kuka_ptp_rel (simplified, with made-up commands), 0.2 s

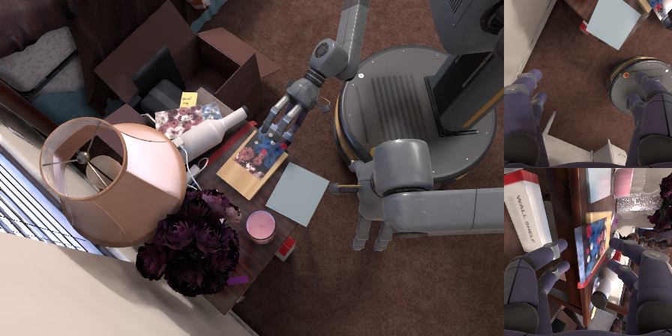R joints 22 28 -73 109 -17 -35 52, 559 178 17, 64 64 -42, 30 30 91, 70, tips 22 -44 177, 22 45 177, -22 46 177, -22 -45 177. L joints 41 121 -43 118 -68 82 -93, 393 470 244, -1 -1 -100, -13 -99 1, 151, tips 22 88 176, 22 -88 176, -22 -88 176, -22 88 176. Torso joints 360. Camera 599 641 1072, 4 -32 -95, -99 8 -7

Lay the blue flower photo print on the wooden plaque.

R: PTP_REL {A1 0.02, A2 -0.03, A3 -0.01, A4 -0.05, A5 0.03, A6 0.01, A7 -0.01}
R: GRIP(90.5)
R: SET_thumb({thumb_x 0.0, thumb_y -2.7, thumb_z -0.4})
L: PTP_REL {A1 -4.63, A2 -7.39, A3 3.86, A4 -1.55, A5 -3.60, A6 0.28, A7 -0.70}
